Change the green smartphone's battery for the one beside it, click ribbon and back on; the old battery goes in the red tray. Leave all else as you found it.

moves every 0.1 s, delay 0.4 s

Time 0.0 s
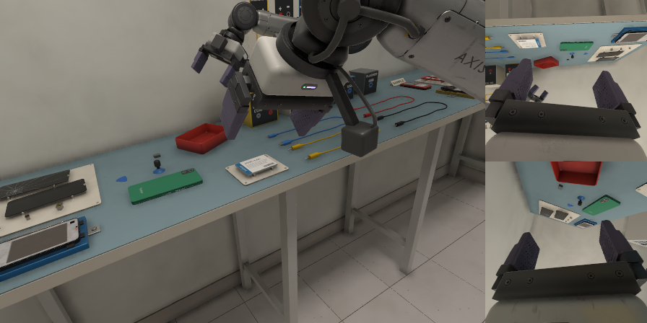C527 R471540456442573465577535446094e578521483 L503536339460580546411479459094e596532314

hold
R503500494502494500500 L508503498498498499500
R507500485505486499500 L520509494496496498500
R513501473510474499500 L534515489493493497500
R517501463514463498500 L543518486491491496500
R520502457517456498500 L547519484489489495500
R521502456517454498500 L548520484489489495500
R522501455517454498500 L548520484489489495500
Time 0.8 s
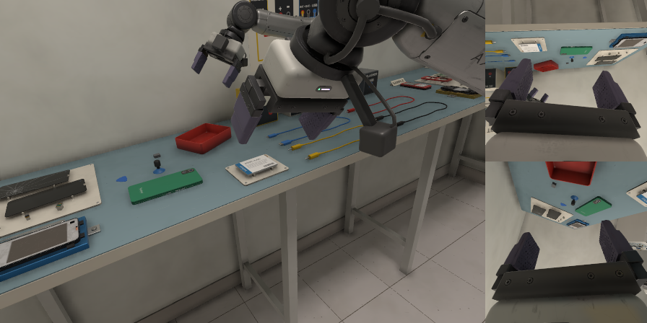C527 R473540453447576461583537458094e577520486 L508539337460582541412479456094e599533313

R522501456517454497500 L549520484490489495500
R521501457517454497500 L548520484490489495500e550493498
R521501459517454498500 L548520484489490495500
R520500459516454501500 L544518485490491495500
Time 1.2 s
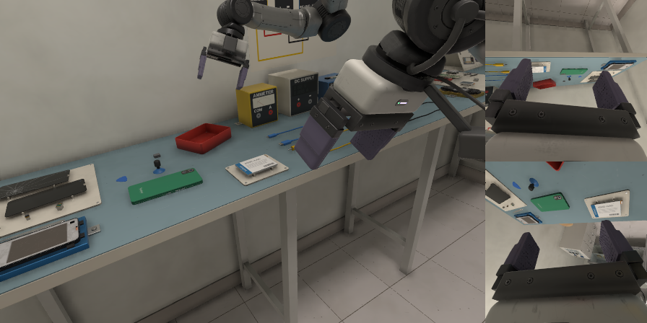C527 R481541436474586456590537521094e565513497 L527546332461589523418478447094e618535313

R518500459513454504500 L539515487492492496500
R516500458509454509500 L526510492494494497500
R516500456505455514500 L512504496
R515500456502455517500
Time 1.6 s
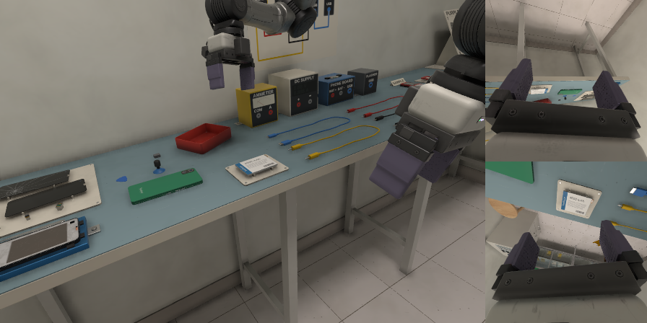C527 R490542418501596472557523579094e539508500 L547554325465594503425474439094e639532313

R515499456500455517500
R515499455500454517500
R515499455501454517500
R515499455501454517500
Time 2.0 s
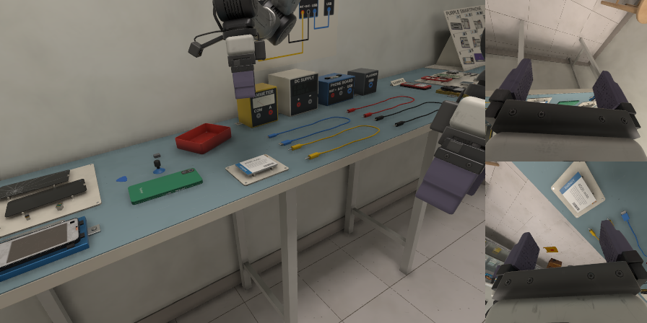C527 R498542401499599485495515599094e522511487 L556558323468595495429473435094e650529315

R516499455501455517500
R514500460500461515500
R511500468500469511500
R506500482500481507500
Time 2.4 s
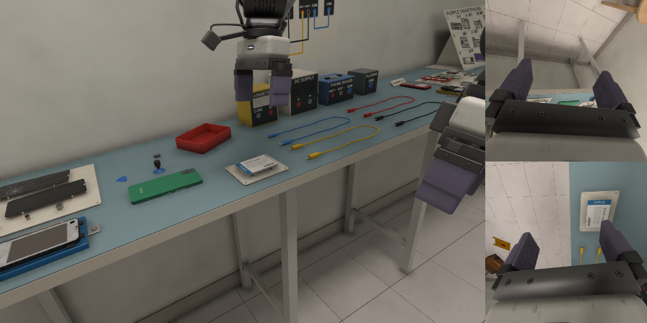C527 R504541383486597481434505575094e513514474 L556558323469595495429473436094e650529315

R503499492500491503500
R501500499
hold
hold
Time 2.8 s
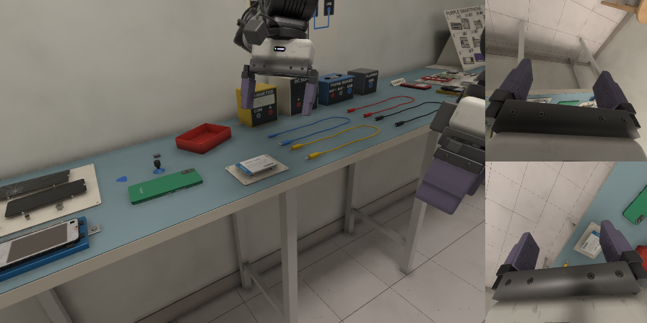C527 R509541368479594472406489532094e507516461 L556558323469595495429473436094e650529315

B500500498
B502500494
B504500488
B506500481
B507500475
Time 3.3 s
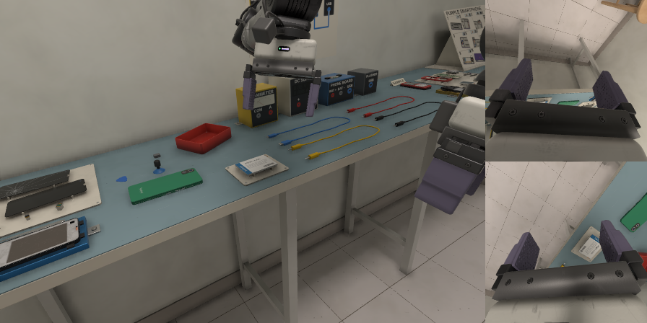C527 R510541367479594472405487529094e506516459 L556558323469595495429473436094e650529315

B509500468
B512501462
B514501456
B516502451
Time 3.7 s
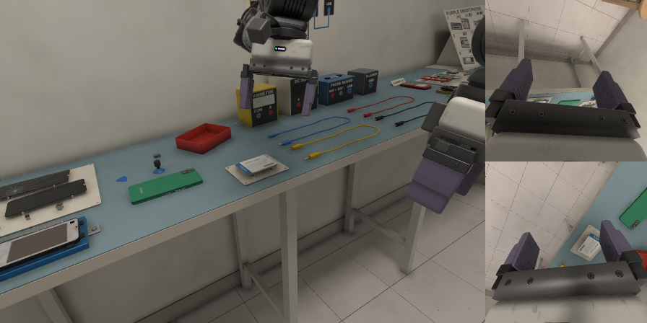C527 R508541369478594472406487532094e507516461 L553558323468595496427473438094e647529313

B518503446
B521504441
B524504436
B526506431
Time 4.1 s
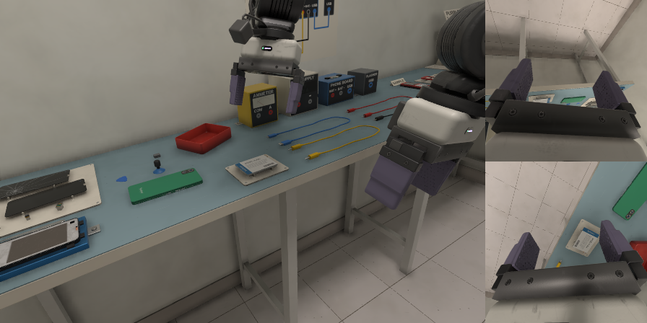C527 R502541377475594475410488543094e513516470 L541558326468595500420473447094e630529303

B527509427
B529511423
B531513420
L499500501 B532516417
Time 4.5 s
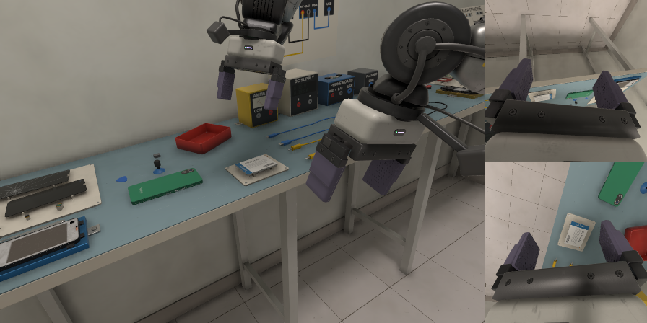C527 R494541389471594480419488557094e521516478 L523558332469595505412473462094e607529293

B532519414
B533521412
B533524410
B532527410
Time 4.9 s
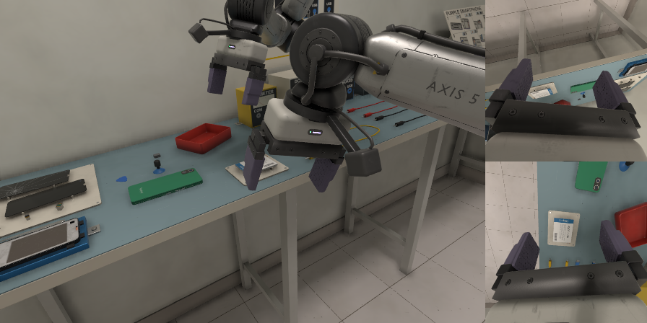C527 R488541400468594485431488572094e529516482 L506558339470595511406473479094e584529286

B530529409
B528531409
B526533408
B524534409
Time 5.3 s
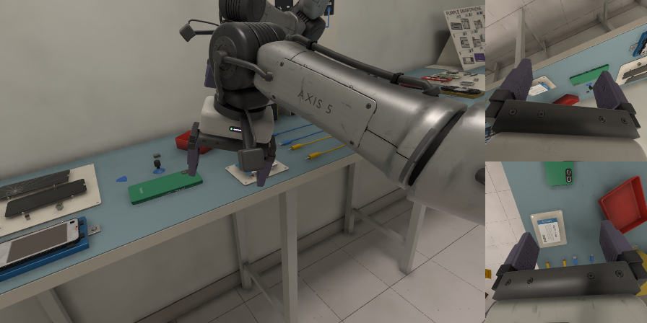C527 R482541413465594494451488586094e543516482 L485558349474595518404473503094e547529278

B521535411
B518535412
B515534414
B513533417
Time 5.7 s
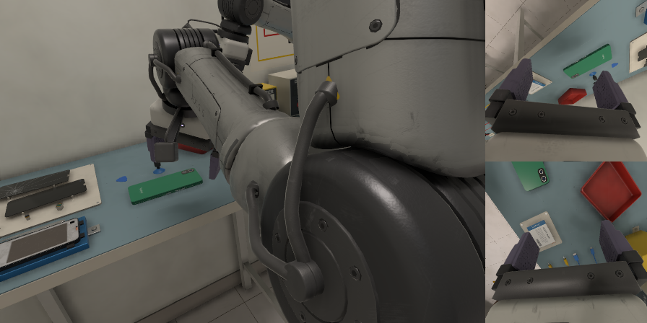C527 R482541423465594503475488596094e558516474 L468558361479595524408473527094e510529276

B510532420
B507531423
B505529426
B503527431
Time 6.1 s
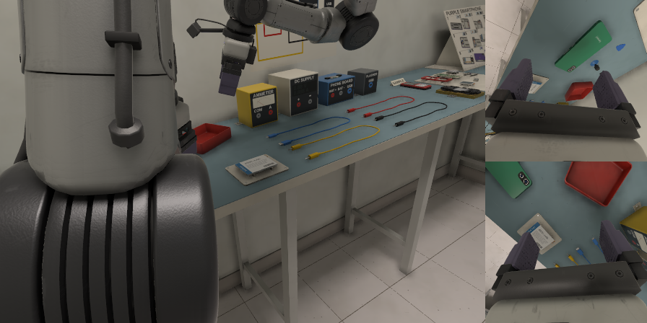C527 R485541429467594512500488599094e573516459 L456558372486595528418473550094e476529280

B502524435
B501521440
B499519445
B498517451
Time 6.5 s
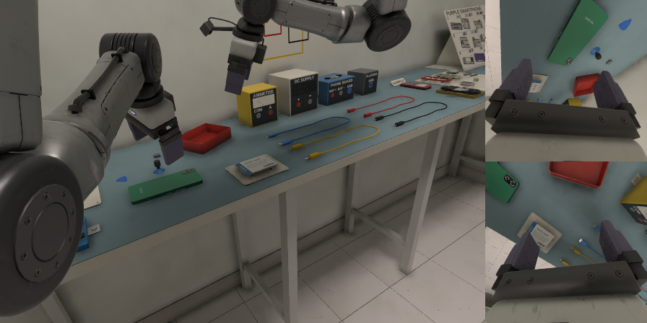C527 R492541430470594519522488597094e584516441 L451558381493595531430473567094e450529287

B499514456
B499512462
B498509468
B498508475
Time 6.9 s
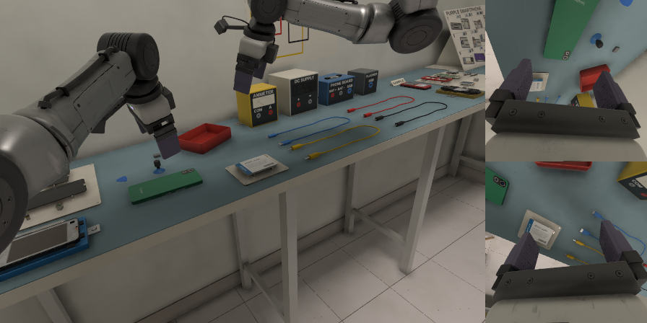C527 R500541430474594524538487592094e592516424 L451558389498595532443473578094e434529296

B499506481
B499504487
B500501493
hold
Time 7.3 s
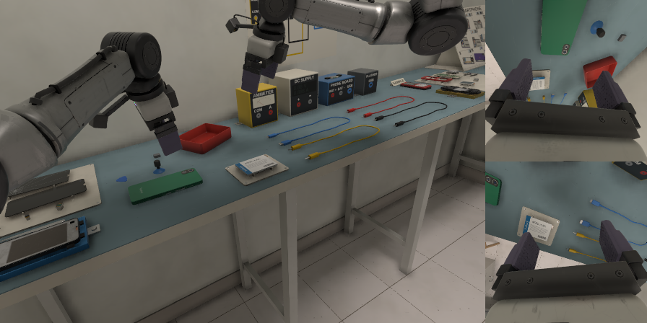C527 R505541428477594527548487587094e596516412 L452558393502595532452473583094e424529302

hold
hold
hold
hold
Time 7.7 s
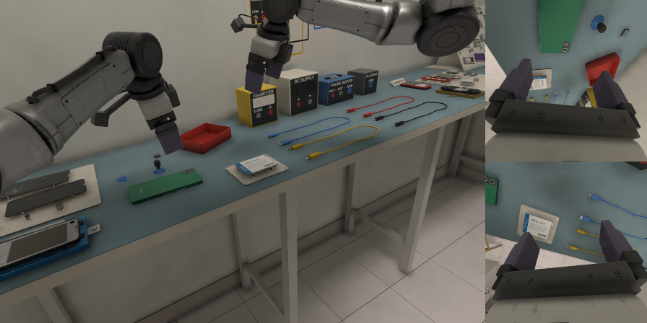C527 R507541427478594527552488585094e598516408 L453558394503595532456473585094e421529305

L500505501497500500500
L500512502494500501500
L501521504490500501500
L501528506486500502500
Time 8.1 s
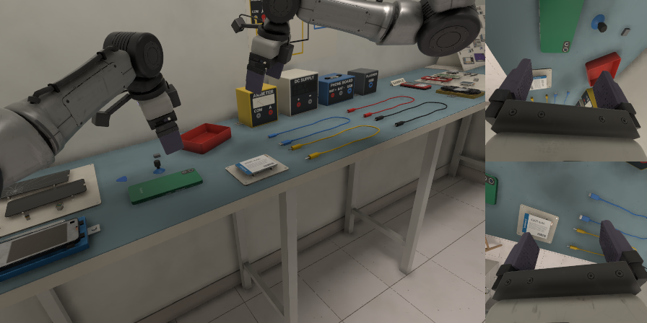C527 R508541427478594527552487585094e598516408 L453558394503595532456473585094e422529305

L501531506484501502500
L501530506485501502500e506507527
L501523504488500501500
L500516503492500501500
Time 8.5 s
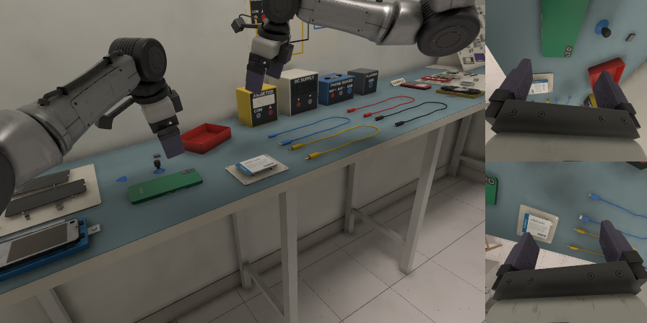C527 R508541427478594527552487585094e598516408 L453562395502597524456479587094e423531308

L500507501496500500500
hold
hold
L500500500
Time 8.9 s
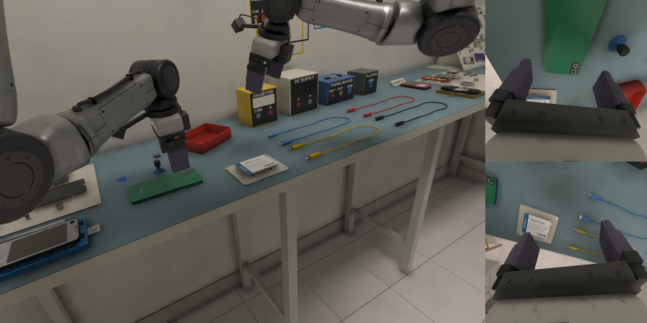C527 R508541427478594528552487585094e598516408 L453574397500600504457497590094e426534318

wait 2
L500505500
L500510500
L501517500
L501521500
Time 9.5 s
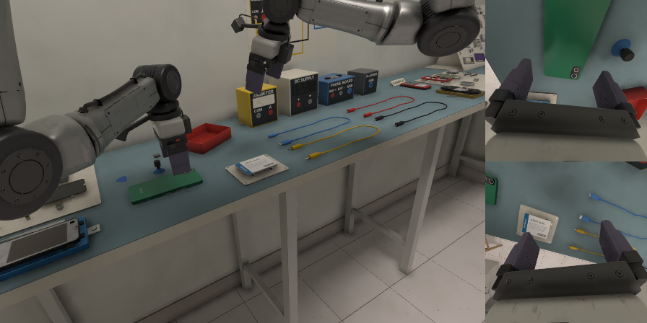C527 R508541427478594527552487585094e598516408 L453576397500600500457500590094e427534320

L500520499
L500516499
L500510500
L500505501
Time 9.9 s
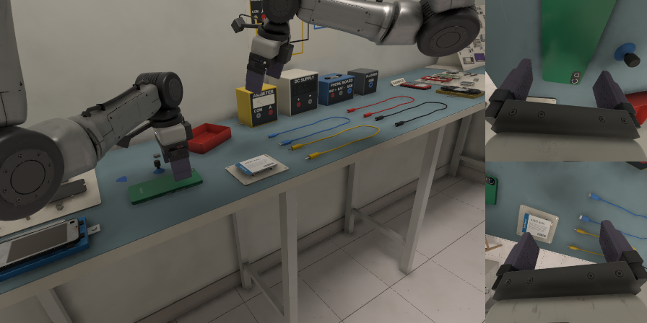C527 R508541427478594527552487585094e598516408 L453581397500600500457500590094e427534320

hold
hold
L500500500500500500466
hold
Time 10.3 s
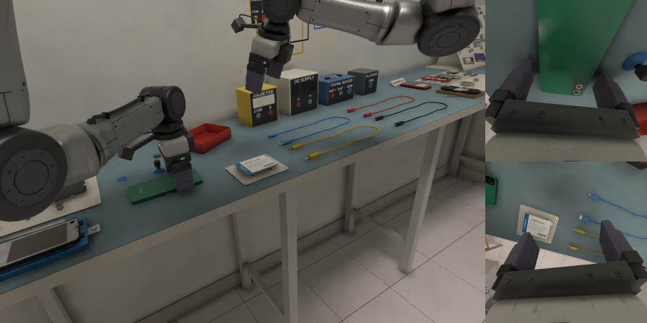C527 R508541427478594527552487585094e598516408 L454587397500600500457500590094e428534319

hold
hold
hold
hold
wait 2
